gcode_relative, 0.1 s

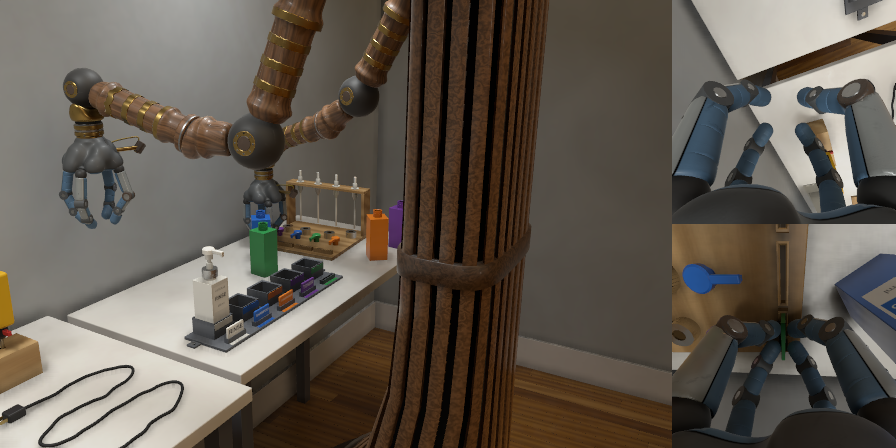R 664 -307 46, 0 0 -100, 66 75 0, 20, tips 0 -19 179, 19 0 179, 0 21 180, -19 0 180. L 614 363 281, 0 0 -100, -91 -43 0, 50, tips 0 35 178, 34 0 179, 0 -35 179, -35 0 179. Base. Camera -549 1271 698, 49 -82 -30, -86 -52 0

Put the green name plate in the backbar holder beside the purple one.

T1 G91 G1 X0.0 Y0.0 Z0.0 A0.0 B0.0 C0.0 S9.8
T1 M100 (thumb) 0.0 2.6 0.0
T1 M100 (index) -2.7 0.0 -0.9
T1 M100 (middle) 0.0 -3.7 -0.4
T1 M100 (ring) 3.7 0.0 -0.9
T2 G91 G1 X0.0 Y0.0 Z0.0 A0.0 B0.0 C0.0 S50.7
